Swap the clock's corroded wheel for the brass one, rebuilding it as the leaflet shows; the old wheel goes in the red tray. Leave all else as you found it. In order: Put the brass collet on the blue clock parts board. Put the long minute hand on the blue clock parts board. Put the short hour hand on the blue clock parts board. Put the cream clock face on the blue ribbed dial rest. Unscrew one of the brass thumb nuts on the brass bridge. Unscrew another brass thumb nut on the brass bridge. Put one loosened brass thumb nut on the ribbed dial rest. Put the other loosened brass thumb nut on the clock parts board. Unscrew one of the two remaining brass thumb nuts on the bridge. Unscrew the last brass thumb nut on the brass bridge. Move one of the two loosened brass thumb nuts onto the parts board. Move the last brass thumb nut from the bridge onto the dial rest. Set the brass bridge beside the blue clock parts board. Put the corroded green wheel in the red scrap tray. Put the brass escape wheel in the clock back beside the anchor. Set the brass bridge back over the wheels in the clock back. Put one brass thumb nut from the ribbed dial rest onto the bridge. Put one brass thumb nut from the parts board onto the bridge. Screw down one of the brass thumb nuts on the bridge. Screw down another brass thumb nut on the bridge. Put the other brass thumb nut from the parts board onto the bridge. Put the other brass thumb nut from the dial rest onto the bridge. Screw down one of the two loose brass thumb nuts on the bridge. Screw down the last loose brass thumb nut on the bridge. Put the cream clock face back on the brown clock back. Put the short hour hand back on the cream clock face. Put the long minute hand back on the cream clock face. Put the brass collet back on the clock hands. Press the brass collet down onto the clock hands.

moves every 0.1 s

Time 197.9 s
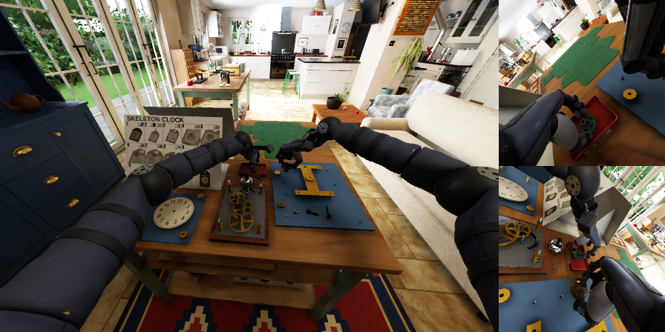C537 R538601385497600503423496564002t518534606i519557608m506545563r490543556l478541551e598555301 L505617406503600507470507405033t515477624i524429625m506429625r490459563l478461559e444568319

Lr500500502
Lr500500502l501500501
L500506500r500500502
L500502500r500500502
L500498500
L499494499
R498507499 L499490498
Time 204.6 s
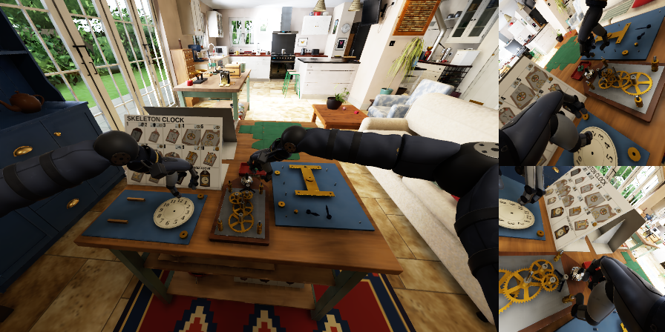C537 R512600369498600502436497577014t517527607i517567607m506544574r490541566l479540559e592545303 L450593344500600500443500418033t515477624i524429625m506429625r490459566l479461560e372559277

R547507528499515500500
R547507527500515500500
R547507528500515499500
R547508528499516499500e506499496
R547507528499516499500e504499497
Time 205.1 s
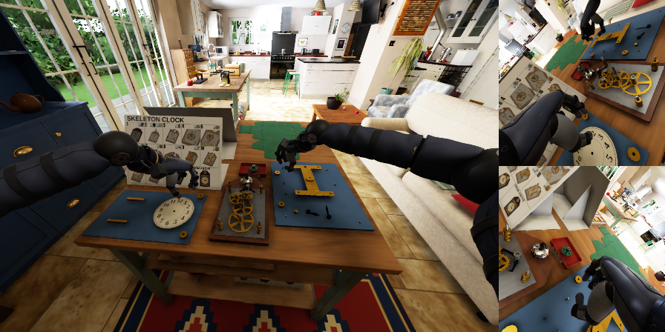C537 R534600382498600501458498591014t517527607i517567607m506544574r490540566l479539560e598545299 L450593344500600500443500418033t515477624i524429625m506429625r490459566l479461560e372559277

R547506528500515499500e503501498
R546507528500515500500e500503501
R546510528500515500500e497505503
R546512528500515499500e494506504
R546515527499515499500
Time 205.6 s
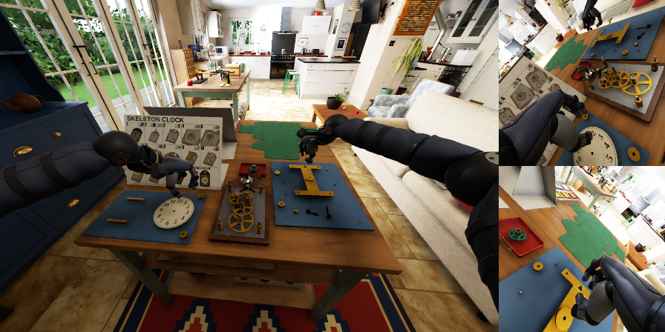C537 R562601399499600501487499599014t517527607i517567607m506544574r490540566l479539560e597548300 L450593344500600500443500418033t515477624i524429625m506429625r490459566l479461560e372559277

R545517526500515499500
R539519523500514499500
R531517519500511499500
R517513511500506499500
hold
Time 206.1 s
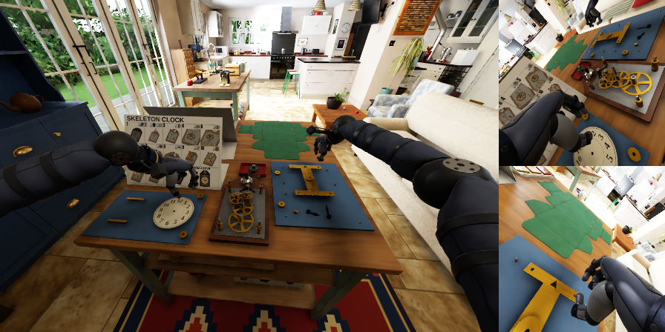C537 R578606408500600499506501600014t517527607i517567607m506544574r490540566l479539560e590554305 L450593344500600500443500418033t515477624i524429625m506429625r490459566l479461560e372559277

hold
R500507500501500500500
hold
hold
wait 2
Rt500500501i500501502m500500501
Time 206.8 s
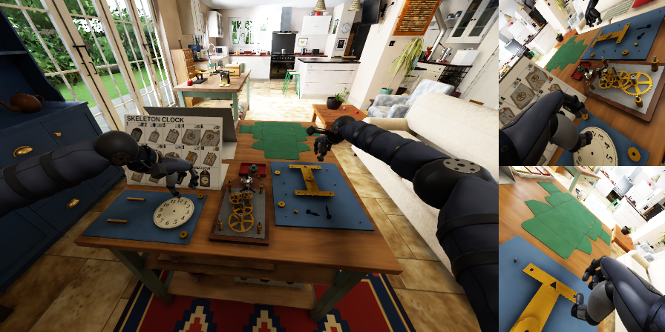C537 R578606408500600500506500600014t517527607i517567607m506544574r490540566l479539560e590554305 L450593344500600500443500418033t515477624i524429625m506429625r490459566l479461560e372559277

Rt501494509i499509511m499501512
Rt501480516i501523517m498510532
Rt500469515i504530513m499539546
Rt498471507i506525504m501559536
Ri505513500m502549516
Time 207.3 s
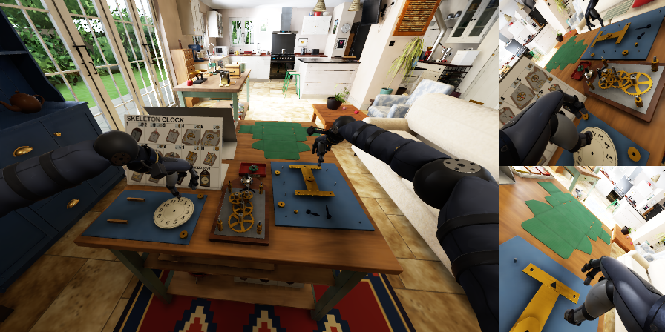C537 R578606408500600500506500600079t517496625i521600625m505580624r490540566l479539560e590554305 L450593344500600500443500418033t515477624i524429625m506429625r490459566l479461560e372559277

Rt498492498i503506499m501526501
Rm500508499
hold
hold
hold
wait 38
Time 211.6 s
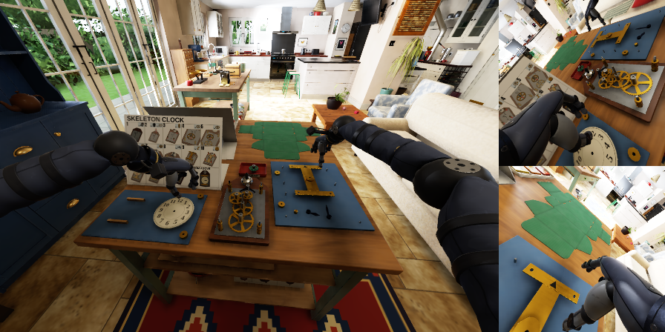C537 R578606408500600500506500600096t516488623i523606624m506606625r490540566l479539560e590554305 L450593344500600500443500418033t515477624i524429625m506429625r490459566l479461560e372559277

Rt499510502i500496501m500496500 L516507503500498500500
R500509500t499518502i500488501m500488500 L533507507500496500500
Rt500516501i500487501m500488500 L545507510500494500500
R501511500t500511500i500489500m500488500 L549507511500493500500e531497540
R500510500t500512500i500489500m500488500 L551507511501493500500e537495541
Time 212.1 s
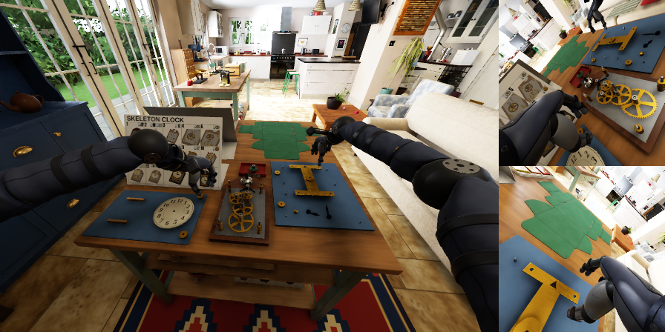C537 R578607408500600500506500600071t515506625i523592626m506593625r490540566l479539560e590554305 L467593347500600499449499414033t515477624i524429625m506429625r490459566l479461560e382558292

R500510499t500516500i500489500m500488500 L551506511501493500500e541495539
R500510500i500489500m500488500 L551507510500493500500e544494536
R501511500t500503500i500489500m500488500 L550508511500492500500
R500510500t500502500i500495500m500495500 L550507511501492500500
R500510499t500502500i500495500m500495500 L551507510501493500500
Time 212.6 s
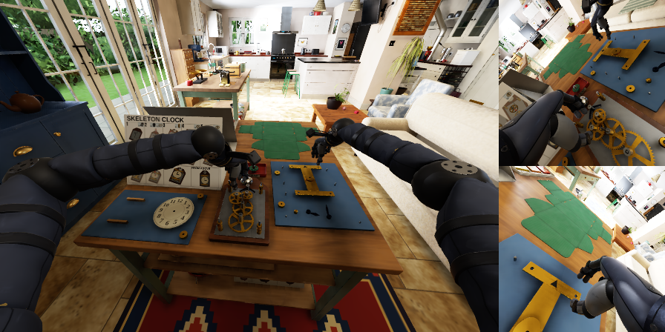C537 R578608408500600500506500600040t515520625i523575626m506575625r490540566l479539560e590555305 L491593353500600499460499408033t515477624i524429625m506429625r490459566l479461560e406556310

R500510499t500503499i500498499m500499499 L551506510501493500500
R500510500t501510498i500494499m500494499r500500498l500501498 L550507511501493500500
R500509500t500503500i500498500m500498500r501500500l500501500 L550507511500493500500e554494513
R500509500t501509498i500495499m500495499r500500498l500500498 L550508510500493499500e554494509
R500509500t499495501i500501501m500501501r500500501l500500501 L550509510501493499500
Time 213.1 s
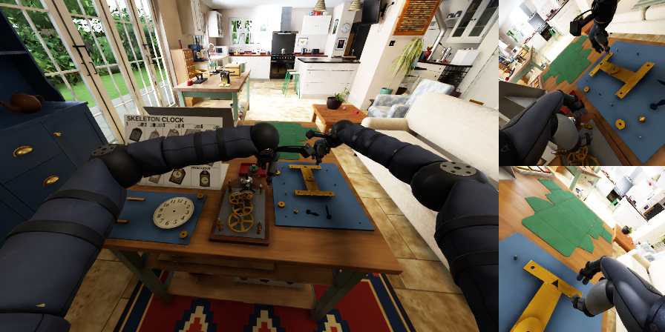C537 R578610408500600500506500600027t516528624i523570625m506570625r490540565l479539559e590556305 L521593359500600499474499403033t515477624i524429625m506429625r490459566l479461560e435554319

R500509499 L550512510501493500500
R499509500 L548520510501492500500
R500509500 L544529510501492500500
R500509500 L538537509501493500500
R500508500 L532540507500494499500e541514490
